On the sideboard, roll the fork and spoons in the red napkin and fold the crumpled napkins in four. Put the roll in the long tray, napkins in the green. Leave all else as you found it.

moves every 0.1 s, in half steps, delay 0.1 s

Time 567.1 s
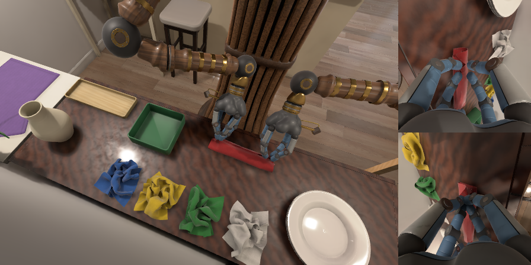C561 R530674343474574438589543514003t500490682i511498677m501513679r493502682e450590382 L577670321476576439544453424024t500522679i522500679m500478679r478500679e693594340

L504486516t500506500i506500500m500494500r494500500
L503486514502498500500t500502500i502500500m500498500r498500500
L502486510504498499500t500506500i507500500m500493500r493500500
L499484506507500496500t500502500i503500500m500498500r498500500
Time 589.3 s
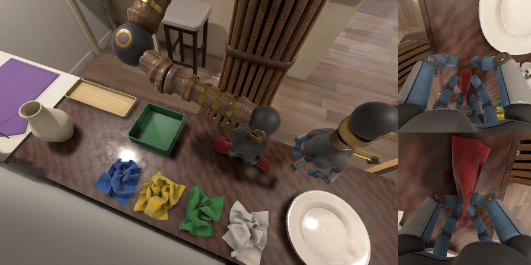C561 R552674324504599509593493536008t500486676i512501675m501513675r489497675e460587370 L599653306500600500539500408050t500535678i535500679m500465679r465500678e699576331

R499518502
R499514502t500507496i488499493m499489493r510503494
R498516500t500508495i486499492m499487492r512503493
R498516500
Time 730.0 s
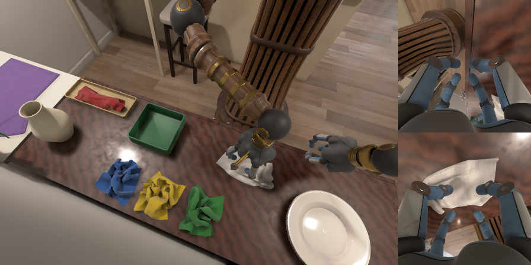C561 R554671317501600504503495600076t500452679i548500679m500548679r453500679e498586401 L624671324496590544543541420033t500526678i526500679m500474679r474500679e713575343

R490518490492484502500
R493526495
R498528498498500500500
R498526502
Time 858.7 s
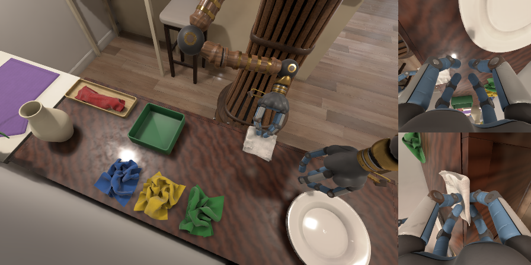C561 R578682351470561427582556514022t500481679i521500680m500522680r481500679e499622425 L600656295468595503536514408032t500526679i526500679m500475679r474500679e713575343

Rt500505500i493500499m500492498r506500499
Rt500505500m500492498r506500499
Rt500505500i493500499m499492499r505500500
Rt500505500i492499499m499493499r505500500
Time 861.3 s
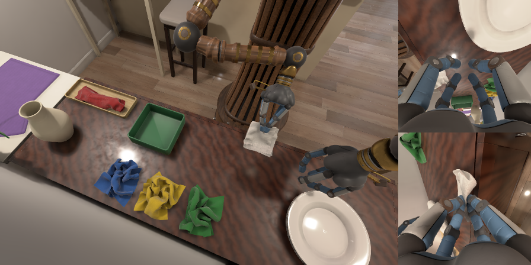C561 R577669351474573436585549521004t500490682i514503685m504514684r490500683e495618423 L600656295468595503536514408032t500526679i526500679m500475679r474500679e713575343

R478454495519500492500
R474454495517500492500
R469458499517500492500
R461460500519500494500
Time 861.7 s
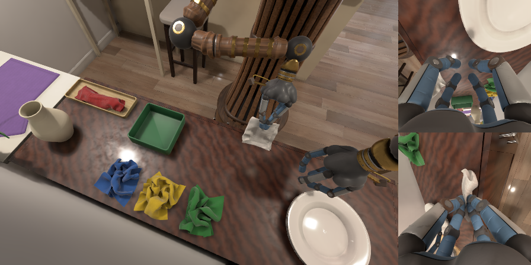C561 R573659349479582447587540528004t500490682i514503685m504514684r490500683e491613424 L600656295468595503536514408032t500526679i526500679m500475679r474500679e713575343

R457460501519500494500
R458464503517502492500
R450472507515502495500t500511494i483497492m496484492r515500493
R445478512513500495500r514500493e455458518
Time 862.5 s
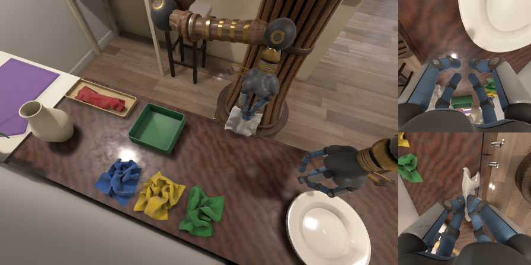C561 R552648353487594467590525535004t500490682i514503685m504513684r490500683e475600433 L600656295468595503536514408032t500526679i526500679m500475679r474500679e713575343

R436500525508500498500
R438500524508500498500
R438500526508500498500
R438500526508500498500
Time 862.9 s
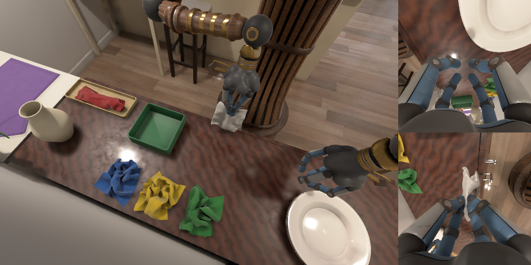C561 R539649358489595472591521536004t500490682i514503685m503513684r490499684e467599445 L600656295468595502536514408032t500526679i526500679m500475679r474500679e713575343

R440500524508500498500
R440500524505500497500
R438500524505502497500
R438500526508502498500
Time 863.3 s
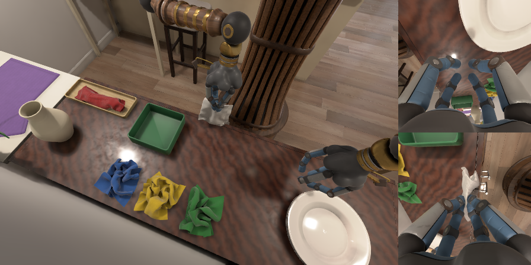C561 R524649364491597478591517538004t500490682i514503685m503513684r490499684e462597457 L600656295468595503536514408032t500526679i526500679m500475679r474500679e713575343

R440500526508500498500
R440500524508500498500
R436500525508500498500
R436500527508500498500
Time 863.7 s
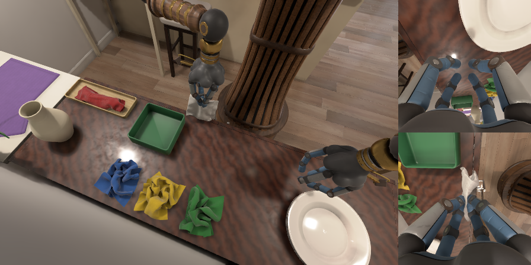C561 R510649370493598483592513538004t500490682i514503685m503513684r490499684e458595468 L600656295468595503536514408032t500526679i526500679m500475679r474500679e713575343

R438500526507500496500
R438500524507500496500e489482533
R440498524506500499500
R440498524506500499500
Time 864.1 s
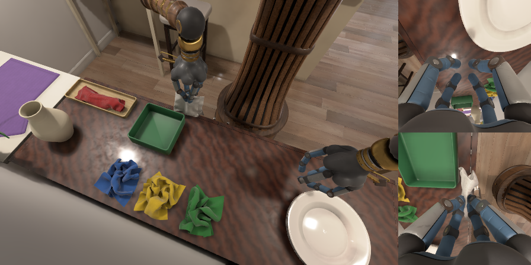C561 R497650375496599488592509539004t500490682i514503685m503513684r490499684e455592478 L600656295468595503536514408032t500526679i526500679m500475679r474500679e713575343

R448500522506500499500
R454500516506500499500
R462498513
R470496511502500502500
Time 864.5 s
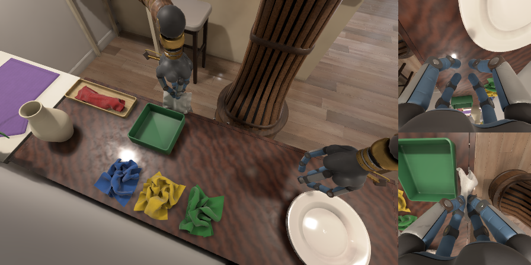C561 R483650380498600493592505539004t500490682i514503685m503513684r490499684e454590484 L600656295468595502536514408032t500526679i526500679m500475679r474500679e713575343

R475498510
R479498507502502500500
R485498505
R489498505
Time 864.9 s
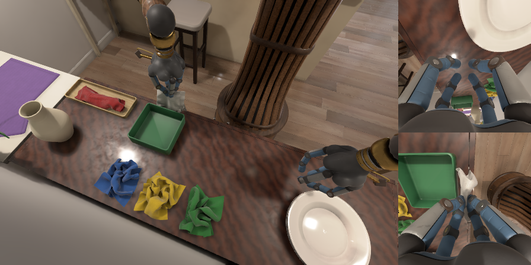C561 R477650382498600495592504539004t500490682i514503685m503513684r490499684e453589487 L600656295468595502536514408032t500526679i526500679m500475679r474500679e713575343

R493498504
R497498503
hold
hold
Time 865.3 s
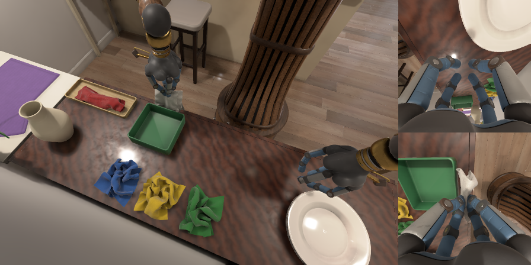C561 R475650382498600495592504539004t500490682i514503685m503513684r490499684e453589488 L600656295468595502536514408032t500526679i526500679m500475679r474500679e713575343

hold
hold
hold
R504498499
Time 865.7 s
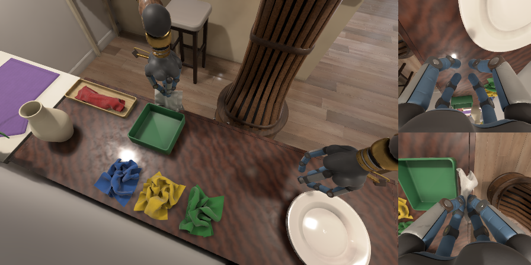C561 R475650382498600495592504539004t500490682i514503685m503513684r490499684e453589488 L600656295468595502536514408032t500526679i526500679m500475679r474500679e713575343

hold
hold
hold
hold
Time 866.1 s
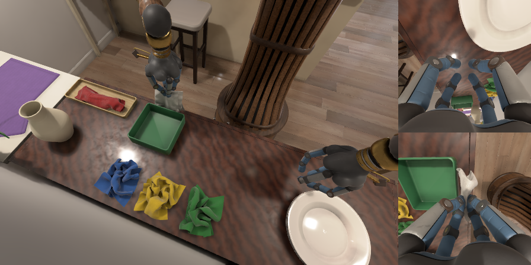C561 R475650382498600495592504539004t500490682i514503685m503513684r490499684e453589487 L600656295468595502536514408032t500526679i526500679m500475679r474500679e713575343

hold
hold
hold
hold
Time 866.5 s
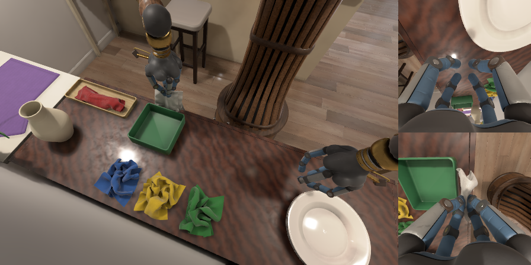C561 R475650382498600495592504539004t500490682i514503685m503513684r490499684e453589487 L600656295468595502536514408032t500526679i526500679m500475679r474500679e713575343

R502498498502498500500
R499498494
R495500487502500500500
R493500479503500497500
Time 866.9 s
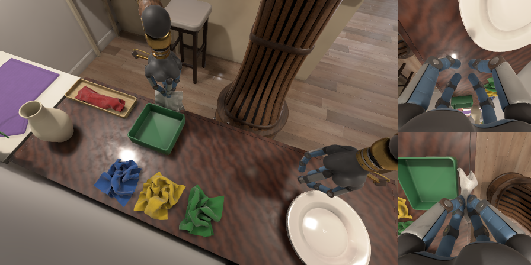C561 R475650381498600496592503539004t500490682i514503685m503513684r490499684e453588486 L600656295468595502536514408032t500526679i526500679m500475679r474500679e713575343

R492502473505500497500
R489502470506500499500
R489502468506500499500e501486451
R489502468506500499500
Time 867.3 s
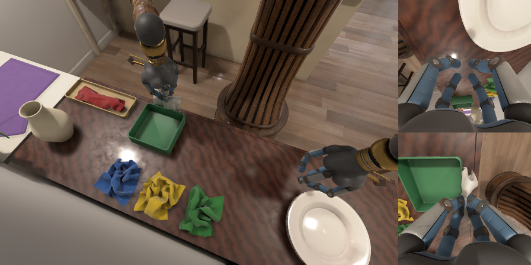C561 R472651375500600500592500539004t500490682i514503685m503513684r490499684e453587478 L600656295468595502536514408032t500526679i526500679m500475679r474500679e713575343

R489504470504500499500
R489506470504500499500
R488508472504500499500
R490510472
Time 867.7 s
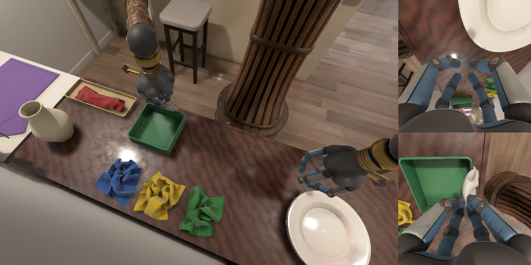C561 R469652368502600505592496539004t500490682i514503685m503513684r490499684e454585469 L600656295468595502536514408032t500526679i526500679m500475679r474500679e713575343

R492514473502500500500
R490516474
R490516474502500500500
R490516474502500500500
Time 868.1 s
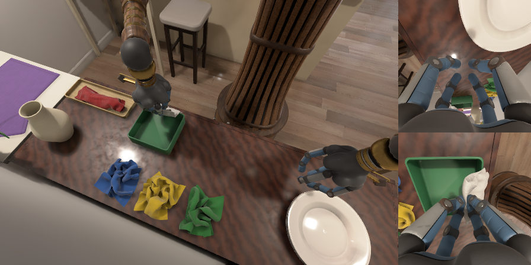C561 R467656362503600507592494539004t500490682i514503685m503513684r490499684e456585461 L600656295468595502536514408032t500526679i526500679m500475679r474500679e713575343

R490516475502500500500
R493518477
R494518481498500502500e508500474
R495516485495500503500
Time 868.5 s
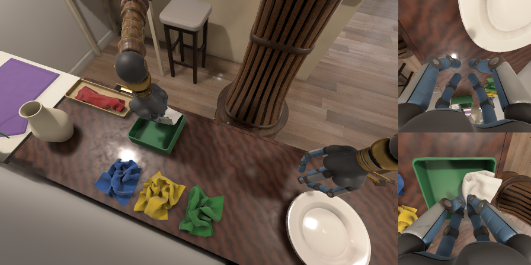C561 R465660356504600509592493539004t500490682i514503685m503513684r490499684e458586454 L600656295468595502536514408032t500526679i526500679m500475679r474500679e713575343

R495514487493500504500
R495516487493500504500
R495518487495500503500
R495520487494500501500
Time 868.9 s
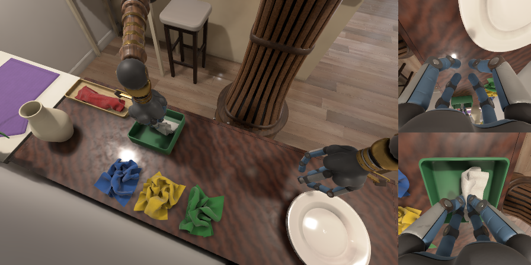C561 R463664352502600505592496539004t500490682i514503685m503513684r490499684e459587453 L600656295468595502536514408032t500526679i526500679m500475679r474500679e713575343

R497520486492500502500
R497518488493500504500
R498516492493500504500
R499514494495500503500
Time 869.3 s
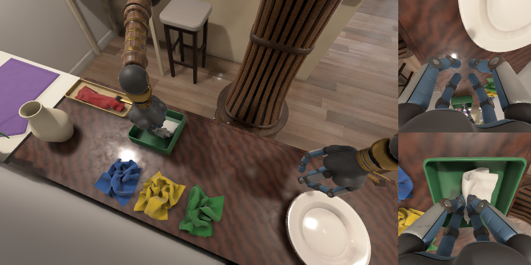C561 R462669349501600501592499540004t500490682i514503685m503513684r490499684e460590453 L600656295468595503536514408032t500526679i526500679m500475679r474500679e713575343

R499514496495500503500
R500514498492500502500
R500514500494502501500
R500512498495502503500
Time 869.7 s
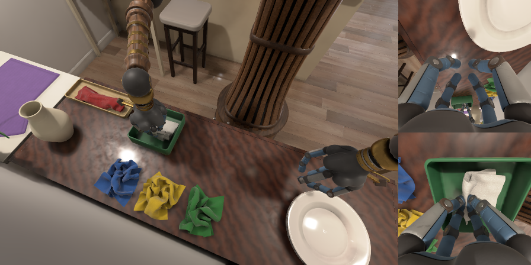C561 R461673347499600496592503540004t500490682i514503685m503513684r490499684e461593454 L600656295468595503536514408032t500526679i526500679m500475679r474500679e713575343

R500508498
R500506500496500501500
R502504500
R502502502
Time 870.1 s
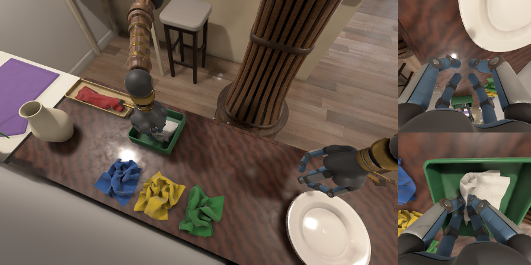C561 R460675346497600493592505539004t500490682i514503685m503513684r490499684e461595455 L600656295468595503536514408032t500526679i526500679m500475679r474500679e713575343

hold
hold
hold
R500498500498500500500
R500494498497500503500
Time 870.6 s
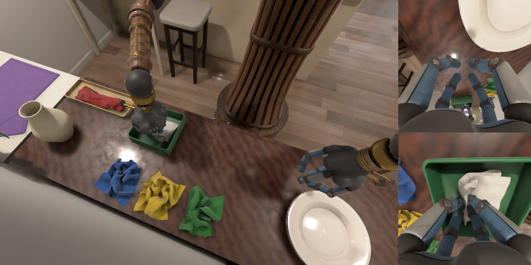C561 R460676346497600492592505539004t500490682i514503685m503513684r490499684e461595456 L600656295468595503536514408032t500526679i526500679m500475679r474500679e713575343

R500490498495500503500
R499486496495498503500e498492500
R499484494494500501500e498492498
R499486494492500502500e498496500
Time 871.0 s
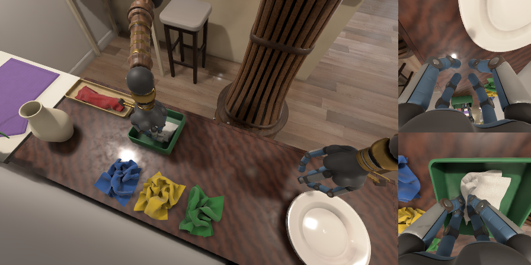C561 R460674344495599489592509539004t500490682i514503685m503513684r490499684e460594457 L600656295468595503536514408032t500526679i526500679m500475679r474500679e713575343

R500492498
R500494502
hold
hold
R502498500495500503500t500510495i484497492
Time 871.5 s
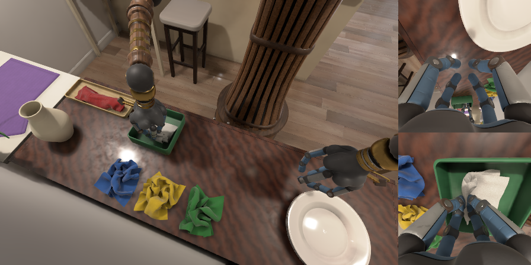C561 R460672344495599486592510539004t500490682i514503685m503513684r490499684e460593458 L600656295468595503536514408032t500526679i526500679m500475679r474500679e713575343

R502498500487500505500t500505496i490497494m497491494r509501496
R500500500485500505500t500494498i500497495m497502496r497501497
R498500500485500505500t500489497i509497496m497513498r488501496
R500498500485500505500i513498498m497510496r487501495
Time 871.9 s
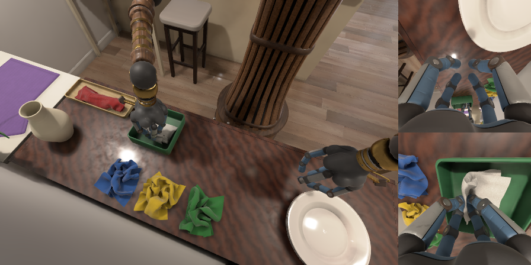C561 R459673343492597479591516538006t500488681i515502683m503514683r490499684e459596463 L600656295468595503536514408032t500526679i526500679m500475679r474500679e713575343

R502498500485500507500t500491499i509499497m498509497r486500496
R502498500483500508500t500496499i503500498m499503498r493500499
R500498500481500506500t500499500i499500499m500501500r498500501
R500496500479500507500t500501500i499500500r499500501
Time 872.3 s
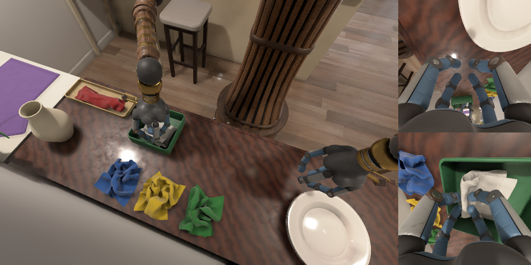C561 R459673342487594468590525535027t500477679i524500678m500524678r476500678e460600470 L600656295468595503536514408032t500526679i526500679m500475679r474500679e713575343

R502496498479500509500t500504499i495500498m500495498r504500498
R502490498485500507500t500507497i490500495m500490495r509500495
R499484496491500504500t500499501i501500501m500500501r501500501
R499480494i504500502r498500502
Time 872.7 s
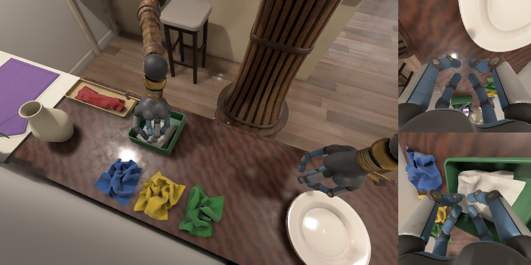C561 R459672341482588456589534531022t500479678i521500678m500521678r478500678e461605477 L600656295468595502536514408032t500526679i526500679m500475679r474500679e713575343

R501476494t500496502m500505503
R501474496
R501474496
R508470490502500500500
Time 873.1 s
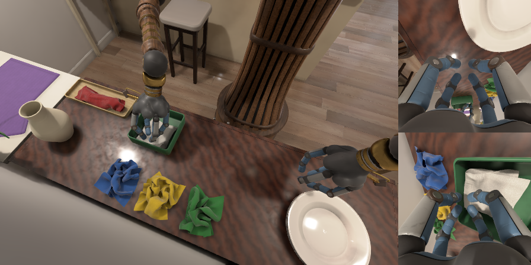C561 R458667340481586453588536530025t500478679i522500678m500522679r478500678e460603477 L600656295468595503536514408032t500526679i526500679m500475679r474500679e713575343

R519464485505500497500
R529464483507500496500
R533464480508500498500
R533464480508500498500
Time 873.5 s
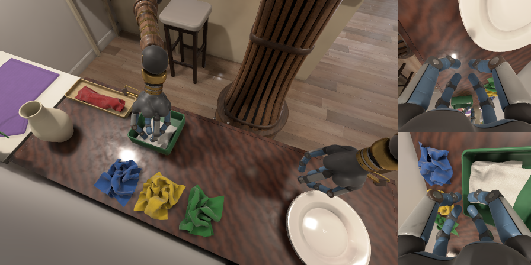C561 R462660337483588456589533532025t500478679i523500679m500523679r478500679e459599471 L600656295468595502536514408032t500526679i526500679m500475679r474500679e713575343

R531466483507500496500
R527468484507500496500
R522472487507500496500e499472459
R517482492
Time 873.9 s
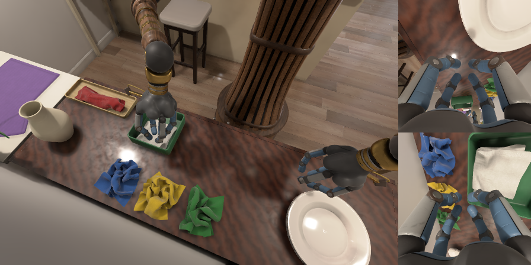C561 R468653332485591462590529533025t500478679i523500679m500523679r478500679e459593462 L600656295468595503536514408032t500526679i526500679m500475679r474500679e713575343

R509488496502500500500
hold
R502496502
hold
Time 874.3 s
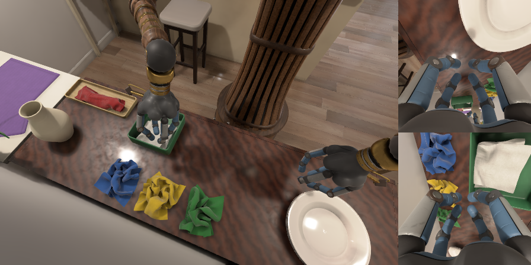C561 R470650331485592464590528534025t500478679i523500679m500523679r478500679e458590459 L600656295468595503536514408032t500526679i526500679m500475679r474500679e713575343

hold
R508500498 L494500501498500500500
R513502493500498498500i499500500m500499500 L485500499m500501500
R521506485499498494500 L472502496498500502500t500499500i499500500r501500500
R530510479496498493500t500501500r501500500 L457502493499502504500r502500500
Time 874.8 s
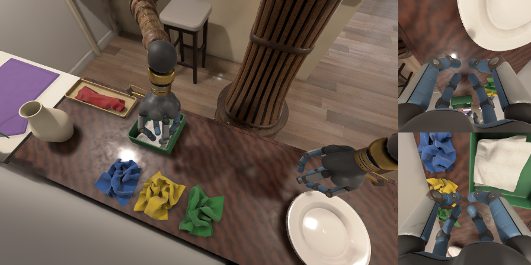C561 R472650330486592464590527534025t500478679i523500679m500523679r478500679e459591458 L599656295468595502536514408032t500526679i526500679m500475679r474500679e712575343

R539512473496496493500 L445504492499502504500t500497499i495500498m500505498r504500498
R544512468496494491500t500502500i499500500m500499500r502500500 L440504489497500505500t500499500i498500500m500501500r502500500e446508486
R548514467493494489500t500503498i496500498m500495497r504500498 L438504489497500507500t500498499i497500499m500504499r503500499e444508486
R548514469493496489500t500502500i498500500m500498500r502500500 L439504491497500507500t500499500i500500501m500499501r500500501
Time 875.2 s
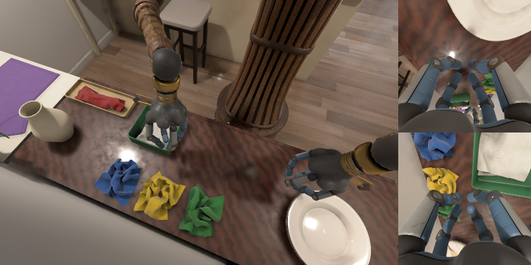C561 R480653323494592461590522537023t500479679i522500679m500522679r479500679e462594453 L586658292465594501534514407027t500524678i523500678m500478678r477500678e703577340

R550514466495496489500t500502499i498500499m500497499r502500499 L439504491497500505500t500498499i498500499m500502499r501500499
R548514467495496489500t500504498i495500497m500494497r506500497 L440506489497500505500t500496498i494500497m500506497r506500497
R548514467493494489500t500501500i501500500m500499500r499500500 L438506489497500507500t500501500i499500500m500501500r501500500
R544516468494494491500t500502499i497500499m500497499r503500499 L438504489495500507500t500498500i497500499m500504499r503500499e443508494
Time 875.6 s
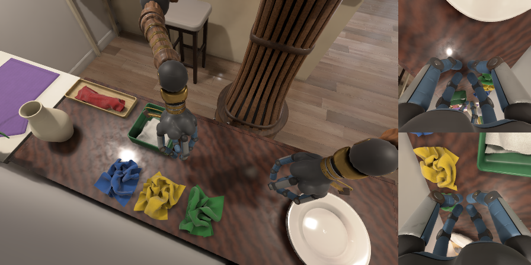C561 R491657315503591458591515539015t500482678i518500677m500517677r482500677e466599447 L572659289462592501533515407022t500521677i520500677m500480677r479500677e691580338

R540520469496496491500t500499502i503500503m500503503r497500503 L439504491495500507500t500503502i504500502m500497502r496500502
R534524470496498493500t500499501i501500501m500501501r499500501 L441504491497500507500t500499499i498500499m500502499r501500499
R530526469497498495500t500503499i497500498m500496498r504500498e522510469 L441506491497500507500t500500501i501500502m500498502r498500502
R528528469497498495500t500499500i501500500m500501500r499500500 L441506491497500507500t500499500i499500500m500501500r501500500
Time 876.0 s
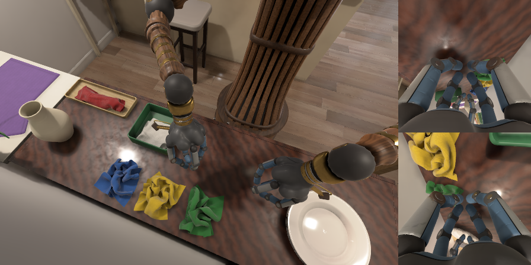C561 R500662308511589456590510542015t500482679i519500678m500517678r482500678e471602442 L558661287457591499532515407022t500522678i520500678m500481678r479500677e679582337

R524528472497498495500t500502499i497500499m500497499r503500499 L444512490497500505500t500496499i495500498m500505498r505500498
R526530472497496495500t500499501i502500502m500502502r498500502 L451518492497500505500t500498501i499500501m500500501r502500501e440512505
R524528472497498495500i501500500m500501500r499500500 L456522494497500507500t500499499i498500499m500502499r501500499e444514506
R524528472497498495500t500503499i497500498m500496498r504500498 L457524493497500507500t500500501i502500502m500498502r498500502
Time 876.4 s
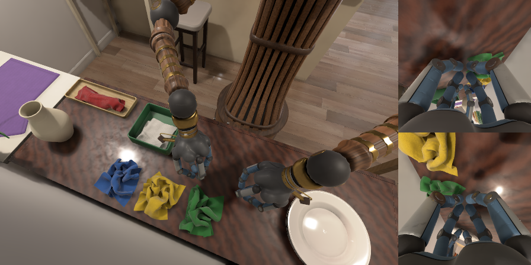C561 R505668301515588455590507543012t500484678i517500677m500516677r484500677e476605436 L546663284455589499531515406017t500519678i518500677m500483677r481500677e667584338

R519526473497498497500t500499501i501500501m500501501r499500501 L457524493497500507500t500499500i499500500m500501500r501500500
R511520475t500502499i498500499m500497499r502500499 L456522494497502507500t500496499i495500498m500505498r505500498
R502514481498500500500t500504498i494500498m500494497r506500498 L456524494497502505500t500501500i500499500m501500500r499500500
R497510486t500500501i500500501m500501501r500500501 L457524493497500505500t500498499i497500499m500503499r502500499
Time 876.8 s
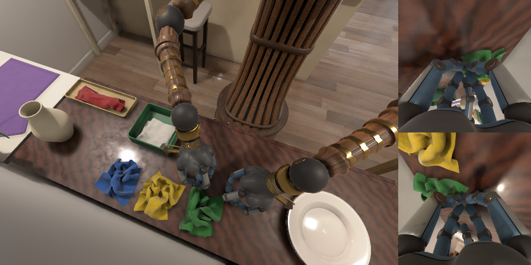C561 R510675294519587454589504545012t500484678i517500678m500515678r484500678e481607430 L534670282450587499529516406015t500518678i517500678m500483678r482500678e656588340

R497508486t500499501i502500501m500502501r498500501 L466524495497500505500t500501501i503500502m500497502r498500502
R497508488t500502499i498500499m500497499r502500499 L477524499499500504500t500499500i499500500m500501500r501500500
R498508490t500499500i500500501m500502501r498500501 L490520500t500497498i495500497m500506497r505500497
R499506494t500498501 L498516500t500500501i501500501m500498501r500500501
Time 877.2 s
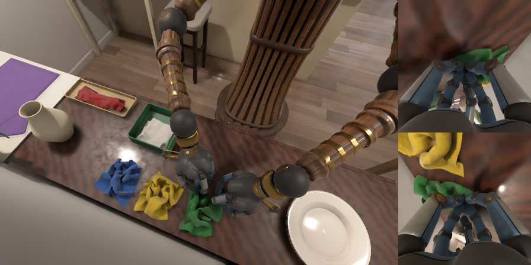C561 R509678291519586453589504545010t500485678i516500677m500514678r485500678e483607427 L527675281448585498528516405014t500517678i516500678m500484678r482500678e645592344

R501504496r498500502 L502512502
R502504498i501500501 L505508503i504500502m500495502
R500502500 L503502503
R500500500 L502500502
